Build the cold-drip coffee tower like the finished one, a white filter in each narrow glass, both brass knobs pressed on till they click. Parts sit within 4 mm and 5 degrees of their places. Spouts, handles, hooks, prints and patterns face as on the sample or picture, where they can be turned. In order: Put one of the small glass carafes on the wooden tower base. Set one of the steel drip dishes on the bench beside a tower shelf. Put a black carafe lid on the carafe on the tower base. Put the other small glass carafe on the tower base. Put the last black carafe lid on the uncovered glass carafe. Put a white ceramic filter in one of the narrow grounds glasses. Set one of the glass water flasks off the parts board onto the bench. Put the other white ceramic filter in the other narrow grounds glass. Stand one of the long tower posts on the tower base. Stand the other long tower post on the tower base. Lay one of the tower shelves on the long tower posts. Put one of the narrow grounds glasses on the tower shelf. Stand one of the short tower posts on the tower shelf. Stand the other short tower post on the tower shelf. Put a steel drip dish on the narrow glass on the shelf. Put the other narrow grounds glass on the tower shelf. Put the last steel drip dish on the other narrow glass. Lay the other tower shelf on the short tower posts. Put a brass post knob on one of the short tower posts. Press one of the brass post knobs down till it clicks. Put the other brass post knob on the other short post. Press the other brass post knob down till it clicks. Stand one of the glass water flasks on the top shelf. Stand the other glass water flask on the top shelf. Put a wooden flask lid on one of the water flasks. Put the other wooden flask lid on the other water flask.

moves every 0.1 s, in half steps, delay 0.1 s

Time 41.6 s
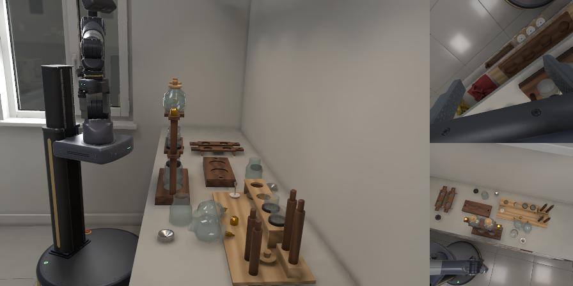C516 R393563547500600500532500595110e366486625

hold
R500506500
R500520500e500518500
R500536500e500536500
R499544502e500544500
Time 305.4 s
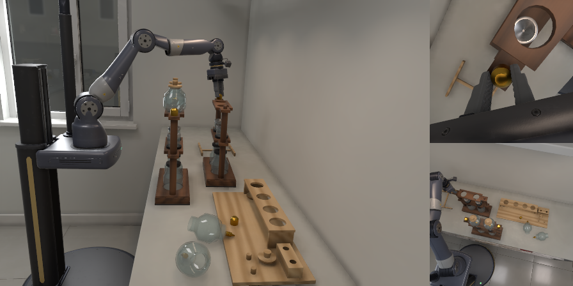C516 R507554649515598490443501418027e420495621

R497500497
R497500497499500502513
hold
hold
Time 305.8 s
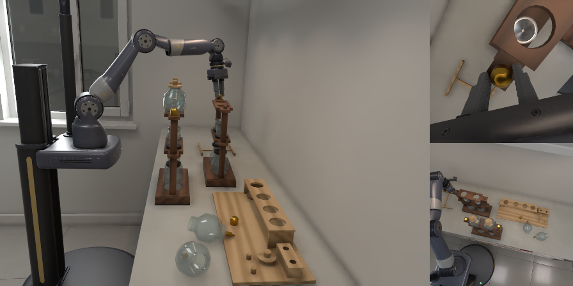C516 R507554649514598490443500418036e421496621

hold
R498496499
R496488501
R494474500
R492454499
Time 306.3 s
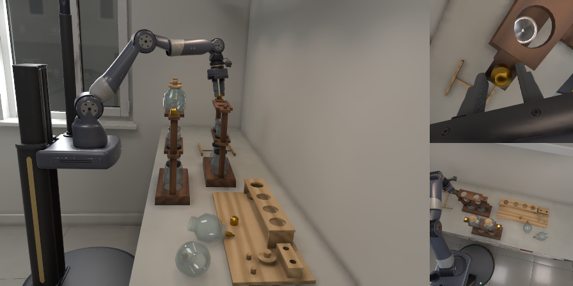C516 R507554649514598490443500418040e421496621

R492440499
R493432495
R495436490500502500512
R496452488
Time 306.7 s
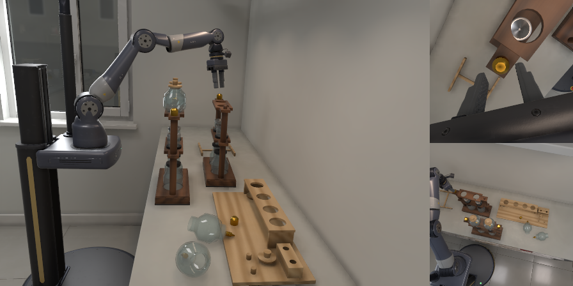C516 R505542649514598490443500418040e420495621

R497470490
R498484493
hold
hold
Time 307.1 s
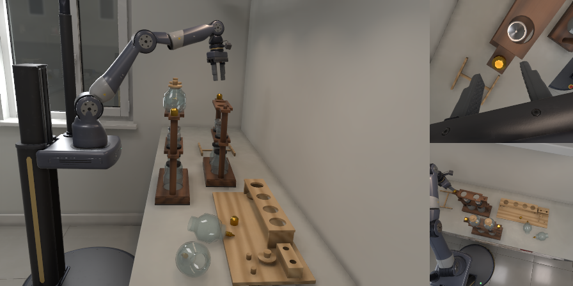C516 R505534647514598490443500418052e421496621

R496498499
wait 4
B500499500
B500494500
B500483500
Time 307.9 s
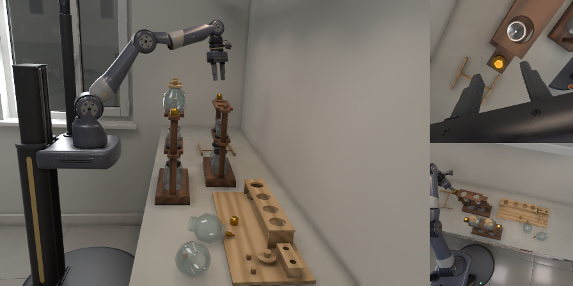C516 R505534647514598490443500418052e421496621

B500470500
B501459501
B501450501
B501443501
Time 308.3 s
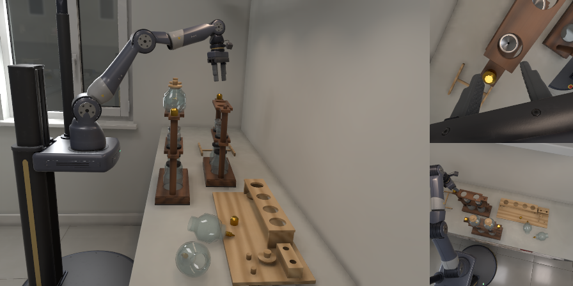C516 R506534636514598490443500418052e422496609

B500438501
B501436501
B501435501
B501439501
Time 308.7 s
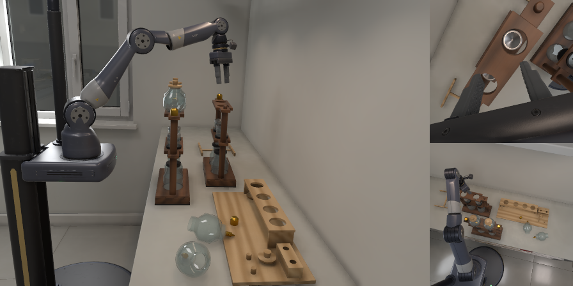C516 R509534614514598490443500418052e426496583

B500443501
B500450500
B501460500
B501471500
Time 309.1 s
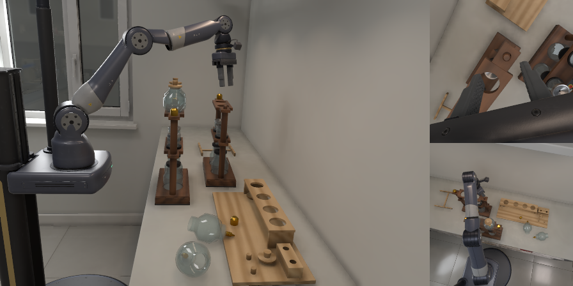C516 R512534585514598490443500418052e429496559

B500483501
hold
hold
hold
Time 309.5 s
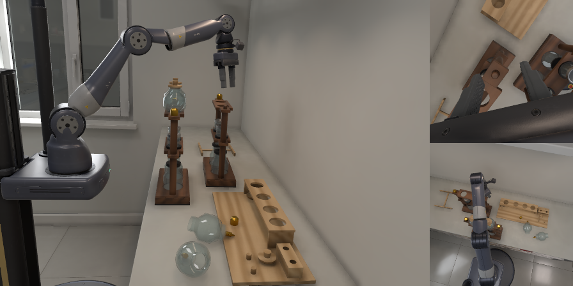C516 R513534577514599490443500418052e430496550

hold
hold
hold
hold
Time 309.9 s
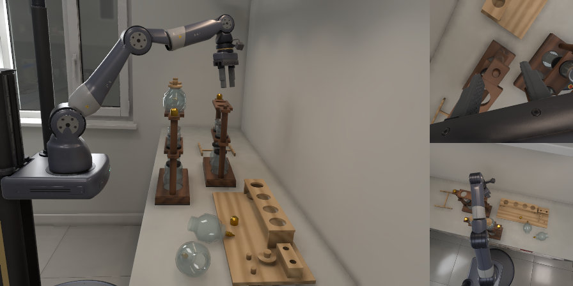C516 R513534578514598490443500418052e430496551

R498508489
R500522477
R501538460
R501554448
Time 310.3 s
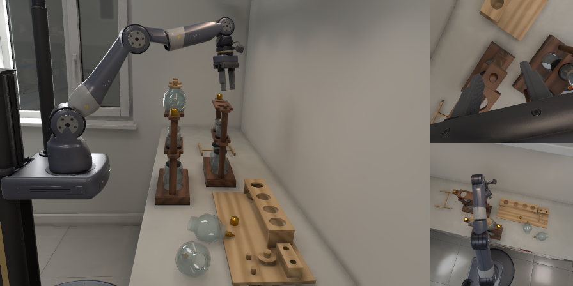C516 R513538575514598490443500418052e429495549

R503564437
R503574431
R503574429
R504576427
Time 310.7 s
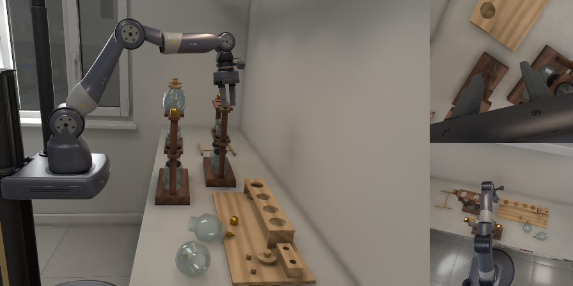C516 R515553561514599490443500418052e426491543

R503574429
R503574431
R503574431500502500500
R505574432
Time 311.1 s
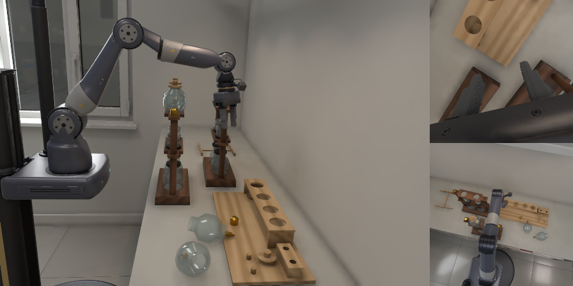C516 R516570546514599490443500418052e427491538

R505576430
R503576429
R503574431
R503576431
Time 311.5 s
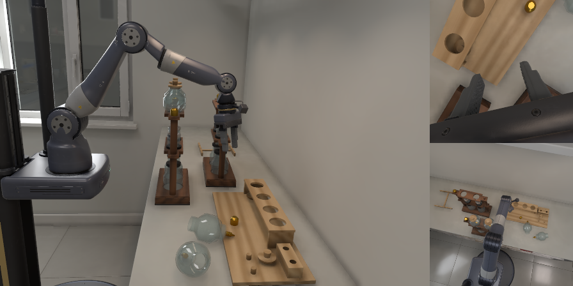C516 R517587531514599490442500418052e432494532

R505574432
R505574432
R503576431
R503574431
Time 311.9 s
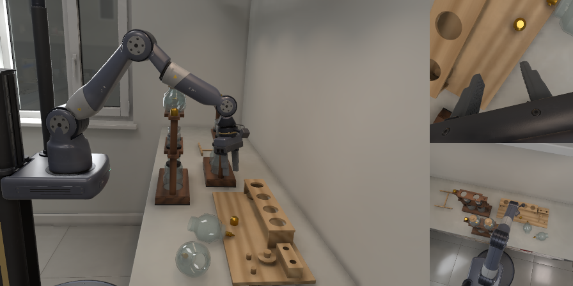C516 R519604517514599490442500418052e439500526

R503568436
R502558446
R501542460
R500528475
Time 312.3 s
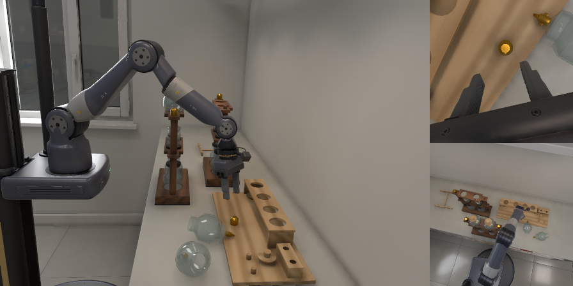C516 R520618504514599490442500418052e445508519

R499510489
hold
R498498499
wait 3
R497498501
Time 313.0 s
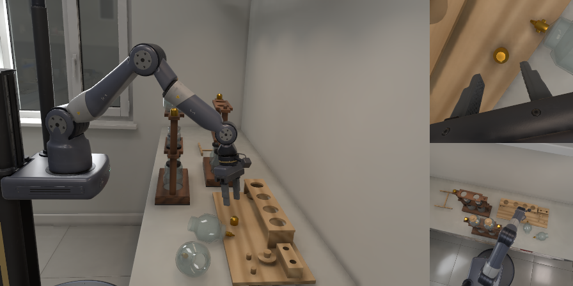C516 R520620501514599490443500418052e447510517

R497498503
hold
hold
hold
R501512496501502498500
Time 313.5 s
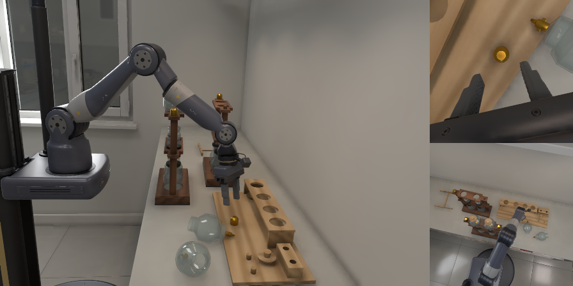C516 R520620502514599490442500418052e447510517

R505526493
R508542490
R508552488
R508552490
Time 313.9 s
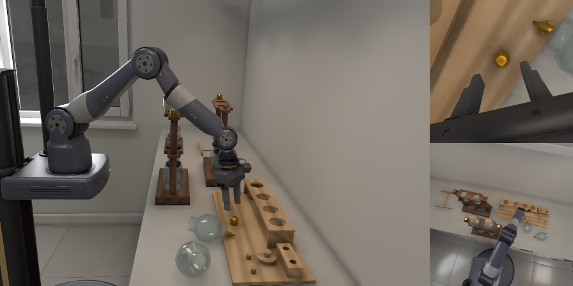C516 R521626501514598490442500419052e450514516

R505546493
R504534495
R501524496500500500466
R501512498
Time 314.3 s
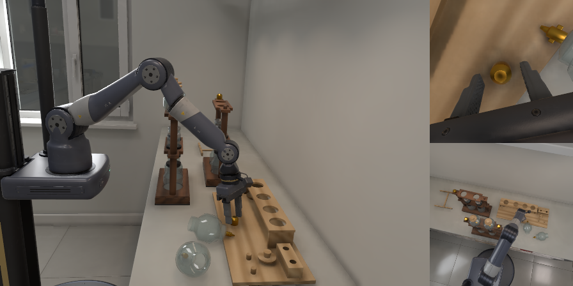C516 R523636499514598490442500419052e454521515

hold
hold
hold
hold
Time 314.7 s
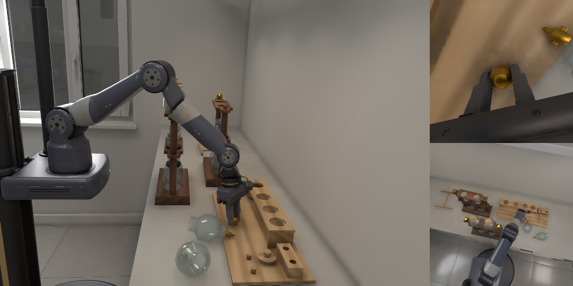C516 R523638499514598490442500419027e455522514

R498482499
R497464503
R495438513
R493420527
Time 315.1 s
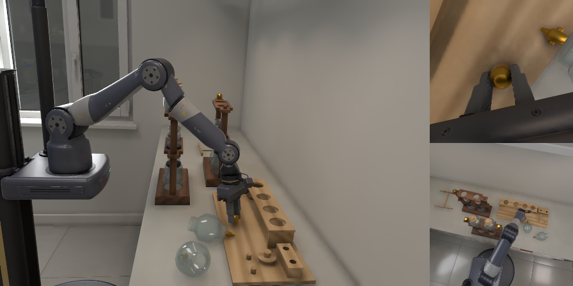C516 R523634499514598490442500419027e453520515

R488412547500498500500
R483414562
R480414569499498497500
R480416569
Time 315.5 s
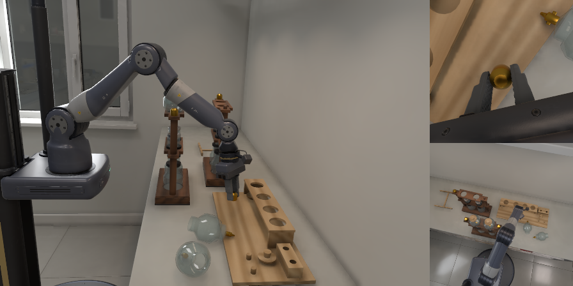C516 R521617508515598490442500418027e446508521

R480416569500498500500
R480416569500496500500
R480418569
R482416570500498500500
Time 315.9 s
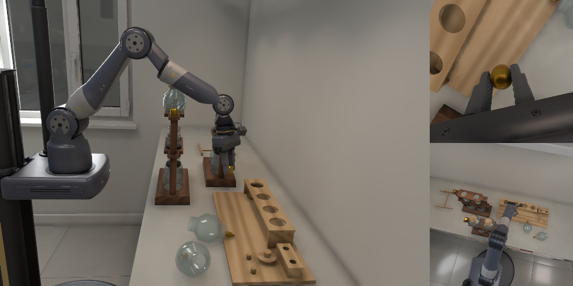C516 R517599524516598489444500417027e436497528

R482416570500498500500
R480416569500498500500
R480416569500498500500
R482416570500496500500
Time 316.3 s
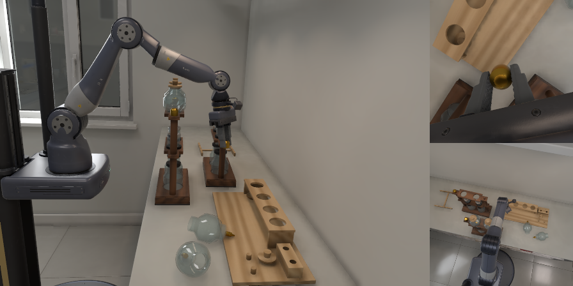C516 R513583537517598489445500416027e426490535

R481418572
R481422574
R483426579
R484434583
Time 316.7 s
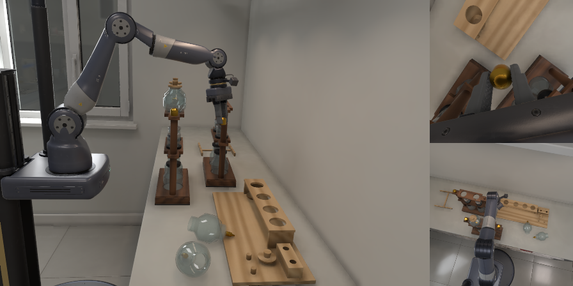C516 R509563555517598489447500415027e420487540

R485444592500502500500
R487454597502504501500
R490466596503506503500
R491476586503506503500
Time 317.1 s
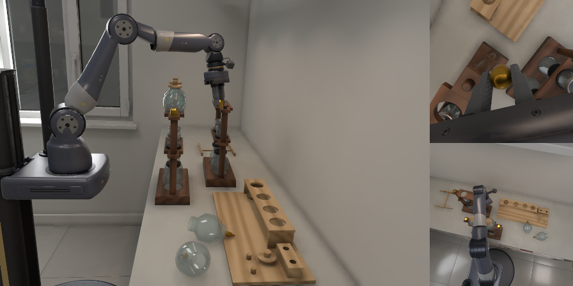C516 R506551575516598489445500416027e420488547

R495488564501506503500
R496494541
R496498518
hold
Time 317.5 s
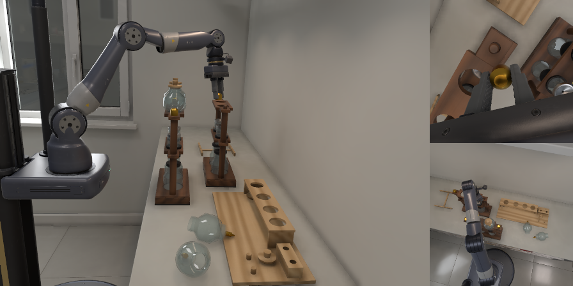C516 R505547589514598489442499418027e423493555

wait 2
R499498497
hold
R499498496
hold
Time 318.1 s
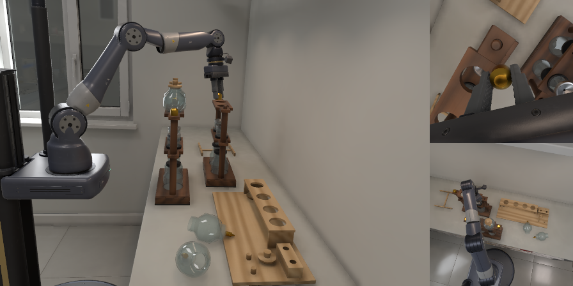C516 R505548591514598490442500418027e423493555

hold
hold
R508500488
R520502479
R531504473
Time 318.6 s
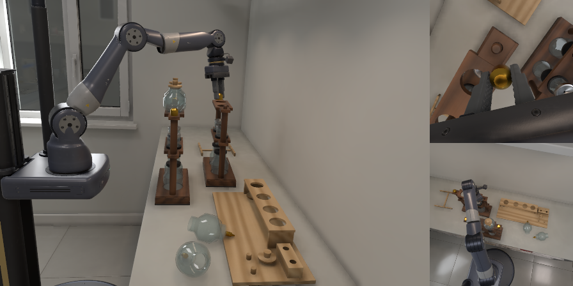C516 R506548589514598490442500418027e424493555

R531508473
R522514480
R508518488
R501516496
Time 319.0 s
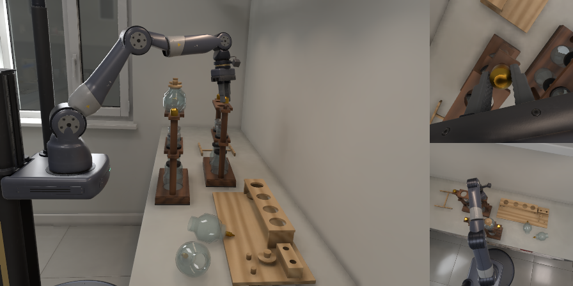C516 R512550585514598490442500418027e428496554

R499512497
R497514497
R497516497
R499514497
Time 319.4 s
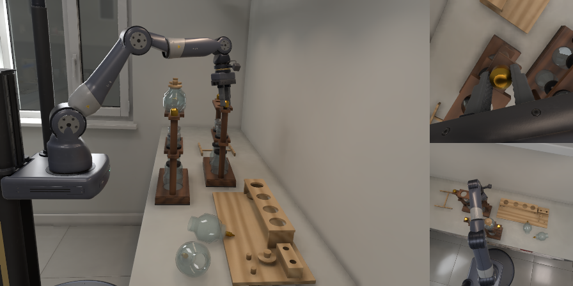C516 R512554585514598490442500418027e428496553

R498510499
hold
R497504497502500501500
hold
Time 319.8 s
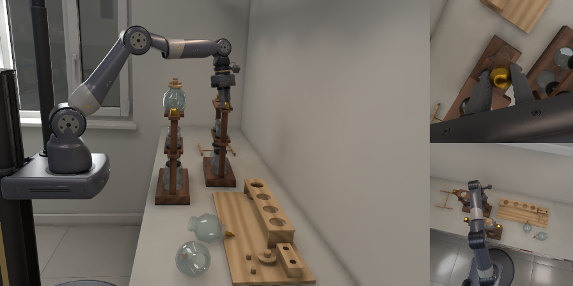C516 R512556585515598490442500418027e428496553

hold
R498502499500500500510
R498498499500500500508
hold
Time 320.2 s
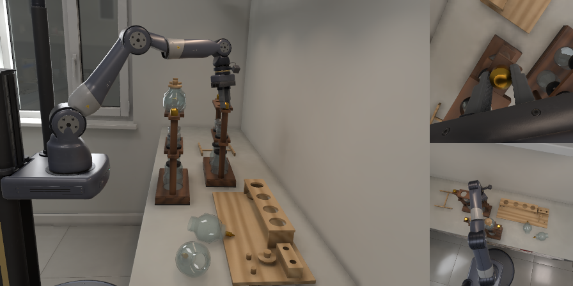C516 R512556585515598490442501418031e428496553

R499494497
R499484496
R499472496
R501468496
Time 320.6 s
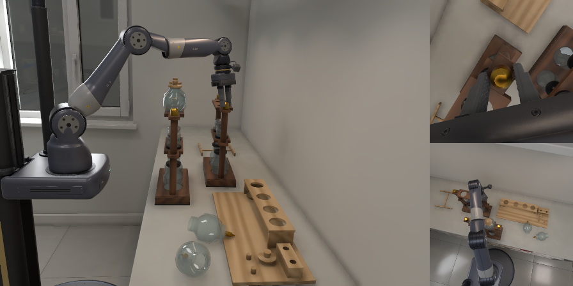C516 R513554585515598490442500418035e428496553

R501470496499502502473
R499482496
R499494497500500500500
hold
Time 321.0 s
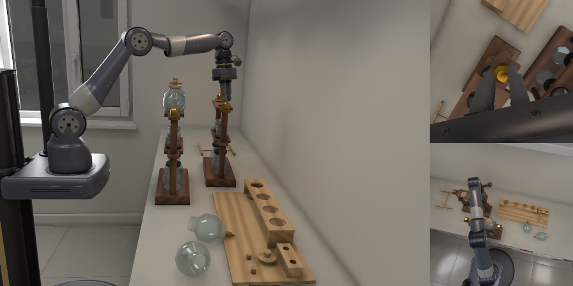C516 R513549584514599490442500419015e429497553

hold
hold
R499506497
R499512497
